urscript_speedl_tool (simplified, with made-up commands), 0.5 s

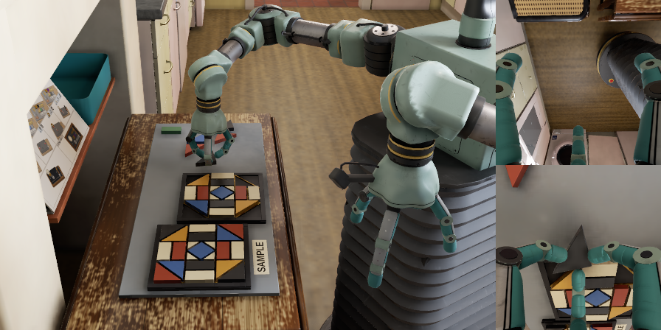R -90 798 1336, 0 100 0, 86 0 -52, 28, tips 0 -23 132, 19 11 132, -18 11 132. L 218 547 680, 0 100 0, -51 0 86, 142, tips 0 82 147, 71 -41 147, -71 -41 147. Base. Camera 1600, 1 52 85, 100 -1 0

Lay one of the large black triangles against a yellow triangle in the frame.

right: speedl(in_tool([-0.124, 0.234, -0.001, -0.01, 0.00, 0.25]), a=5)
right: rq_move(231)
right: set_thumb([0.000, 0.000, 0.000])
right: set_index([0.000, 0.000, 0.000])
right: set_middle([0.000, 0.000, 0.000])
left: speedl(in_tool([0.000, -0.001, 0.000, 0.00, 0.00, 0.00]), a=5)
left: rq_move(0)
left: set_thumb([0.000, 0.000, 0.000])
left: set_index([0.000, 0.000, 0.000])
left: set_middle([0.000, 0.000, 0.000])
set_base([0.000, 0.000, 0.000])
